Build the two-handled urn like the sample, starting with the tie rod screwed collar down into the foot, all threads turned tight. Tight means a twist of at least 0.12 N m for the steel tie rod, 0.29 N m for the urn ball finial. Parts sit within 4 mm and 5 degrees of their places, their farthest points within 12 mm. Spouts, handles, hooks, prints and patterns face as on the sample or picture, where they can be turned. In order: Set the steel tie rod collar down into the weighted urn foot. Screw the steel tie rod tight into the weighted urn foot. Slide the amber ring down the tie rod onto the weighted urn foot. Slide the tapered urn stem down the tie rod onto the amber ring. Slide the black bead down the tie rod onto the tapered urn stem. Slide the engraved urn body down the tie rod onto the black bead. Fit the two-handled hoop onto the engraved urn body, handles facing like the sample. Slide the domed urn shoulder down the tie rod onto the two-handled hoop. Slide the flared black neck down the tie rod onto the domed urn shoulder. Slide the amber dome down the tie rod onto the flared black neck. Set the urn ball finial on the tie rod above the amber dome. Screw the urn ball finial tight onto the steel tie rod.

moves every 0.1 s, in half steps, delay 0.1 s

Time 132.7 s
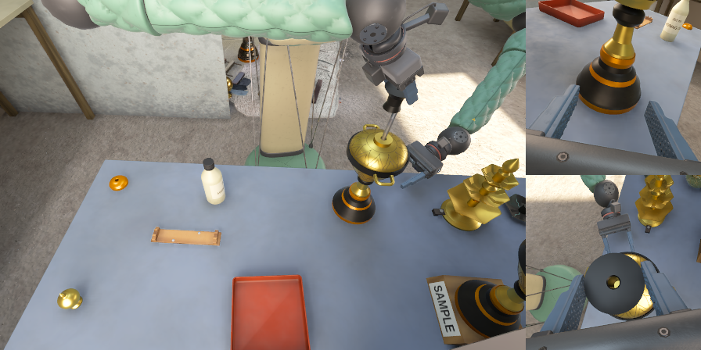C551 R573589377556580524538500408060e419546393 L599674388414531460458499591073e719600497

R497512503
R495512504
hold
R500498500
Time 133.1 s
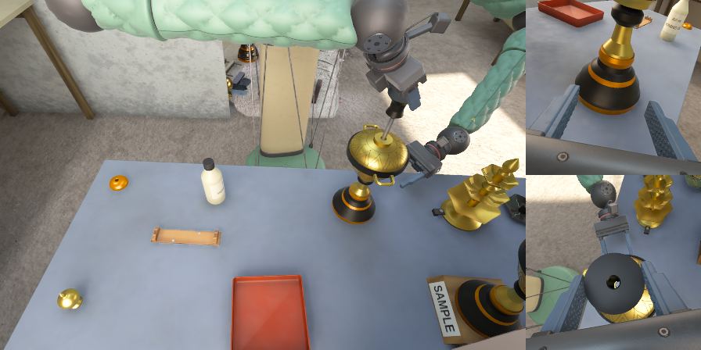C551 R574592377556579523538500408060e420547392 L599674388414531460458500591073e719599497

hold
hold
hold
hold
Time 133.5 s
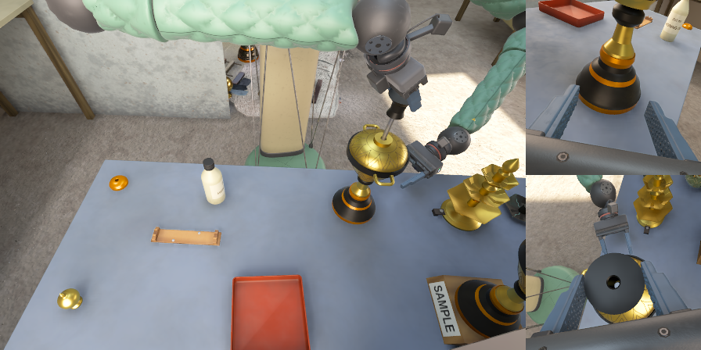C551 R574592376556580523538500408060e420547392 L599674388414531460458499591073e719599497

R495494504
hold
hold
hold
